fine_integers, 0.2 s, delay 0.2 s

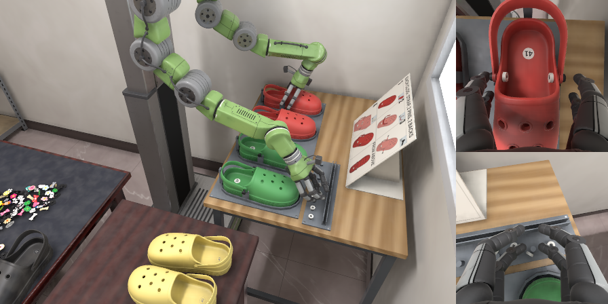R 619 -237 46, 66 -11 -75, -16 -99 0, 21, tips 18 -19 147, 18 18 146, -18 18 147, -18 -18 147. L 391 326 46, -38 2 -92, 0 100 2, 126, tips 19 76 145, 18 -76 145, -18 -76 145, -18 76 146. Base. Camera 615 -1040 898, -28 70 -66, 94 35 -3
61902,-23724,4630,28708,-2312,10967,2107,1830,-1883,14681,1842,1824,14644,-1842,1822,14680,-1843,-1808,14664,39087,32574,4569,85,-27500,-241,12610,1870,7587,14526,1842,-7573,14538,-1842,-7633,14529,-1842,7593,14570,0,0,0

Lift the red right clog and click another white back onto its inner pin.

61827,-23722,6968,28709,-2313,10968,4579,1830,-3262,14683,1842,3292,14644,-1842,3293,14680,-1842,-3287,14670,39096,32581,4560,86,-27500,-244,12610,1877,7577,14531,1842,-7564,14546,-1842,-7676,14473,-1842,7583,14577,-7,0,0
